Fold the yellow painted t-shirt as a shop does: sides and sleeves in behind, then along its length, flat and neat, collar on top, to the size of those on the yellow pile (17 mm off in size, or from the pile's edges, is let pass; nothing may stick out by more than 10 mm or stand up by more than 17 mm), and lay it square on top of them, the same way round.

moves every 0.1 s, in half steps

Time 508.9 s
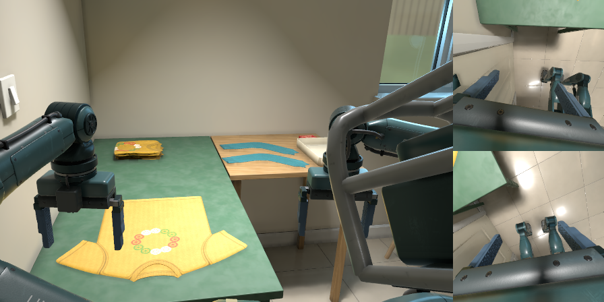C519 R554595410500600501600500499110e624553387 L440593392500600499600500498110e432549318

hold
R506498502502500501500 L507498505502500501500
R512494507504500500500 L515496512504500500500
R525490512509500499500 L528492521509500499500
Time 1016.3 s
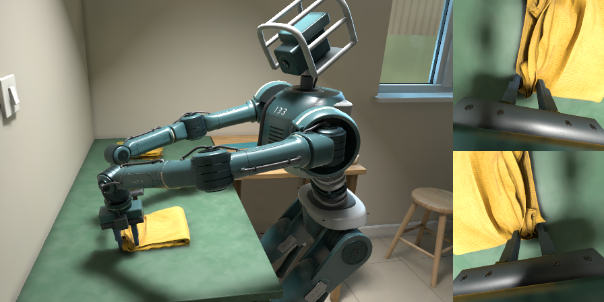C519 R429650516515599493403513481033e474588573 L436652481511598514598487518033e495576441

R502504501
L500502500
R499506502500500500496 L500502500500500500497
R502504501 L502502501
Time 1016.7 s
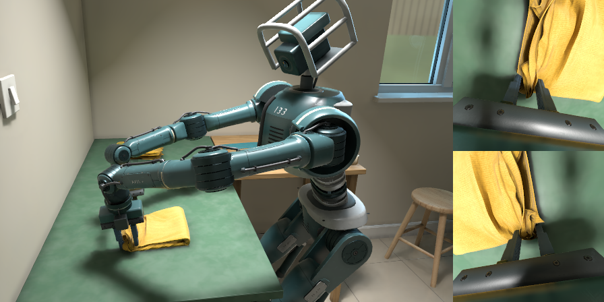C519 R429650516515599493403513481030e474589574 L436652481511598514598487518030e495576441

R502504501
hold
R500504500500502500496 L500502500500500500495
hold
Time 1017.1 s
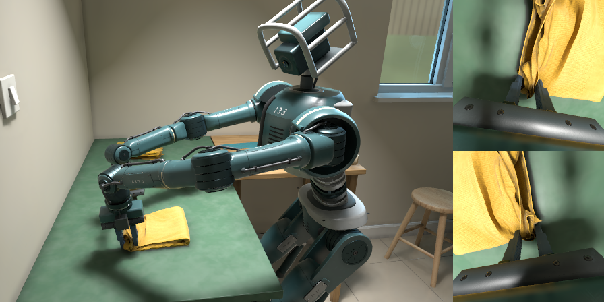C519 R430650516515599493403513482026e474589574 L437652481511598514598487518025e495576441

R502504501500500500500 L500502500
R502504501500500500495 L500500500500500500497
L502500501
R501504503
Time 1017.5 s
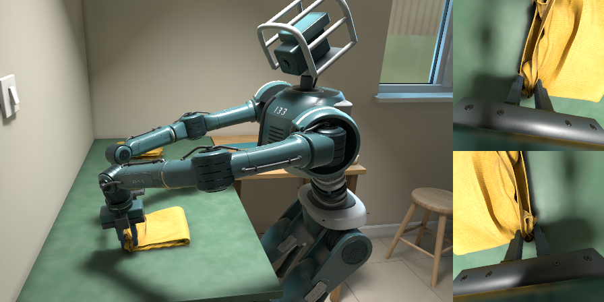C519 R430650516515599493403513481022e474589574 L437652481511598514598487518023e495576440

hold
hold
R502506501500500500496 L501502498500500500495
hold
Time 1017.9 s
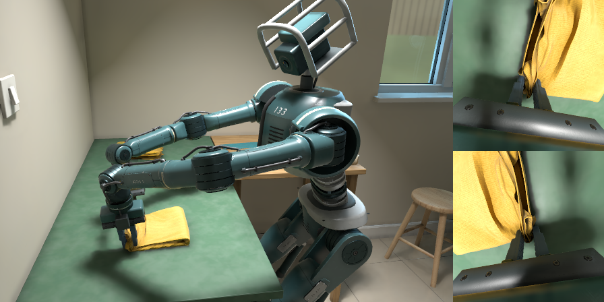C519 R430650516515599492403513481019e474589575 L437652481510598514598487518018e495576440

R502504501 L500502500
R502504501500500500495e496494500 L500502500501500498497
L502502501501500498497
hold
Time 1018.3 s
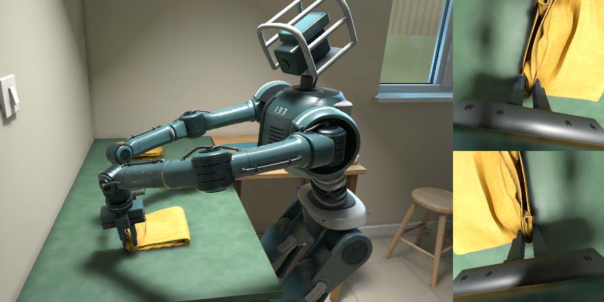C519 R430650516515599492403513481016e473588575 L437652481511598514597486518016e495576440

hold
R501504503501500498496 L500502500500502500495
L503502499
R502506501 L503502499500500500500
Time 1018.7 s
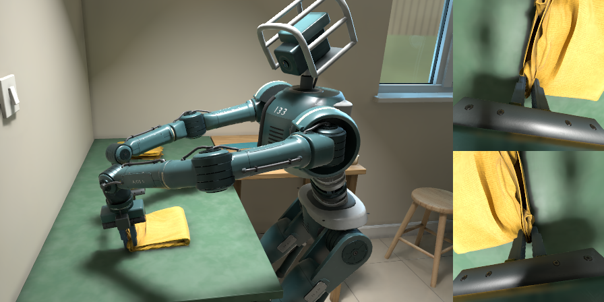C519 R430649516515598492403514481013e473588575 L438651481511598514598486517013e495576440

hold
R502504501502500501495 L500502500500500500495
R504504501 L502502501
Le500492500
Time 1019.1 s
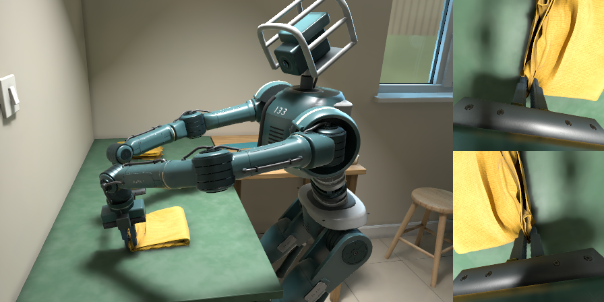C519 R431649516515599493403513481009e473588576 L438651481511598514598487517009e495575440

R501506503
R501506503500500500497 L502502501500500500497
hold
L501504498500500500497
hold
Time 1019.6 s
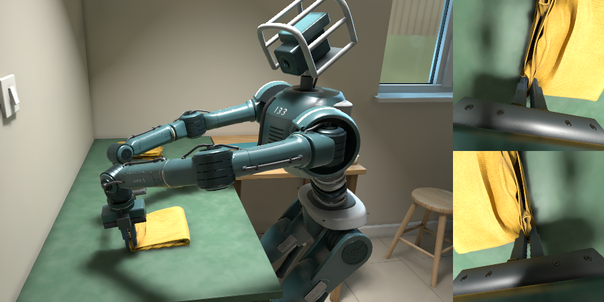C519 R431649517515599492403513481008e473588576 L438651481510598514598487517008e495574439

R502506501500500500497
L502502501
R499506502
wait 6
R499504502 L501502498
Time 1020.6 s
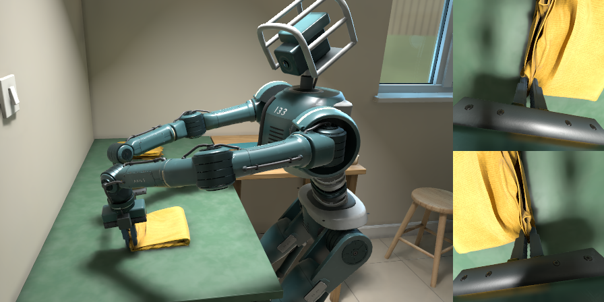C519 R431649516515599492403513481007e473588577 L438651481510598514598487517008e495574439

R499500502 L501498498
R499494502 L501492498
R500486500 L503484499
R502478501 L504476500
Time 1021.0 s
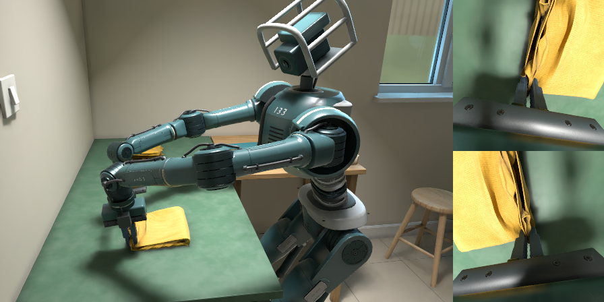C519 R431648517515599492403513481007e473587577 L439649481511598514598487517008e496573438

R504474501 L504472501
R504472501499500502500 L504472501499500502500
R502472501 L506474502
R504472501 L506474500
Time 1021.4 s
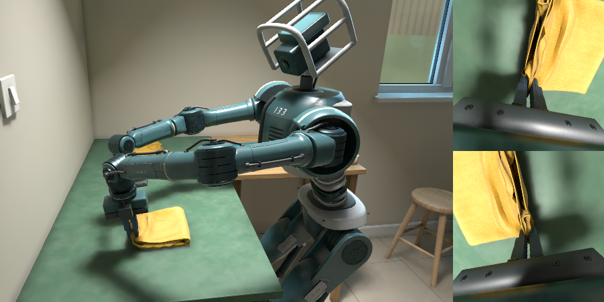C519 R432642517514599492403512481007e472585580 L440644481510599514598488517008e497570437

R506474500 L506474500
R506474500 L506474500
R506474500500502500500 L508474501499500502500
R508474501 L510474502
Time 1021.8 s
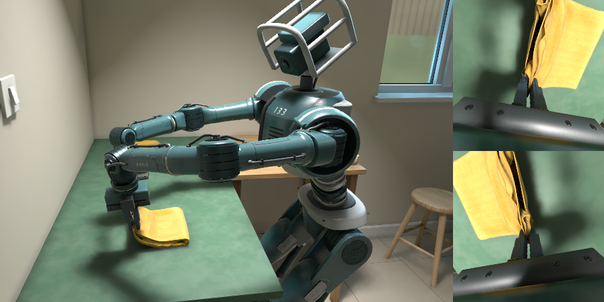C519 R433636517514599492403512481007e471582582 L441638482509599514598488518008e498567435

R510476502499500502500 L512476502e507476492
R510476502 L510476502e507482492
R510480502 L508480501e507488492
R506486500 L506488500
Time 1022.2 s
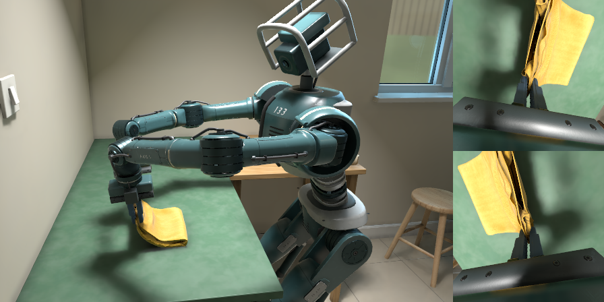C519 R436631517513599492402511481007e471581584 L443633482509599514598489518008e499564433

L504494500
hold
hold
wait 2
L500500500499500502500
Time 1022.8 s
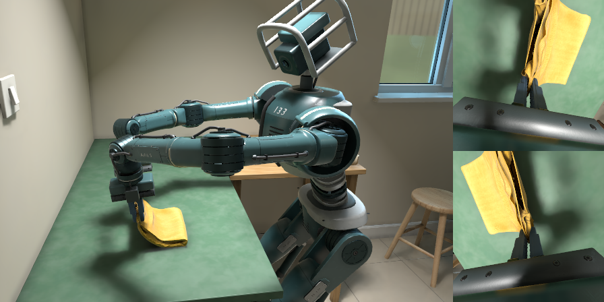C519 R436630517513599492402511481007e471580584 L444632482509599514598489518008e500563432

hold
L502500501
hold
hold
